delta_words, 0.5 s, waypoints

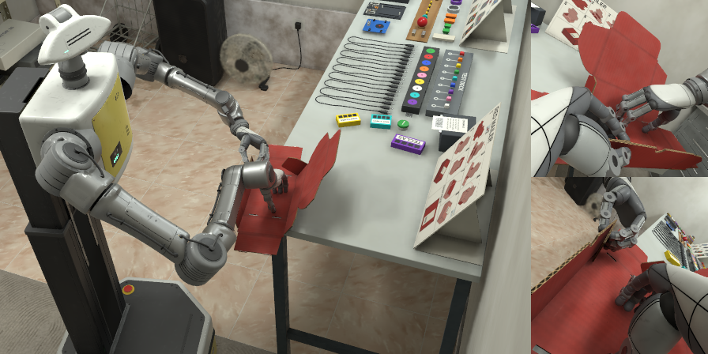R -35 1401 1453, 14 99 -1, 21 -2 98, 66, tips 12 11 134, 24 93 135, 6 93 135, -11 95 131. L -110 1366 1575, -18 38 -91, -98 0 19, 4, tips 18 -44 131, 24 -63 134, 6 -66 132, -11 -67 130. Base. Camera 2240, -3 67 74, 100 4 0

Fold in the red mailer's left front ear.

R down 8 near 3 tipaway 0 open 1t499500500i501501500m500500500r500500500 L right 4 away 18 tipaway 0 open 3t500502499i501498499m500497499r500498500 B500500500
